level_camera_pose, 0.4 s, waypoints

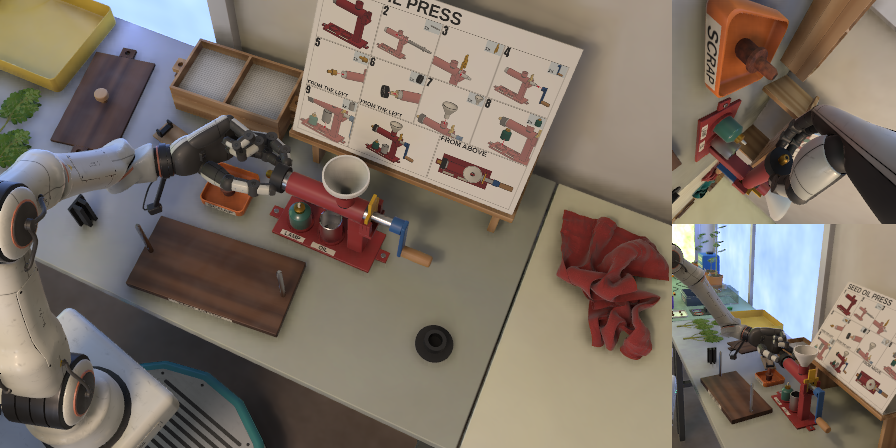R -121 1150 695, 91 2 -42, 41 18 90, 44, tips 21 33 176, 34 99 178, 9 99 178, -14 60 79, -31 60 72. Base. Camera 1307, 0 89 46, 100 0 0
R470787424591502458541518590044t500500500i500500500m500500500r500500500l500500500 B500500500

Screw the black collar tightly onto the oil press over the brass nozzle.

R470788424591501458540527588031t500499500i500501500m500501500r499500500l501500500
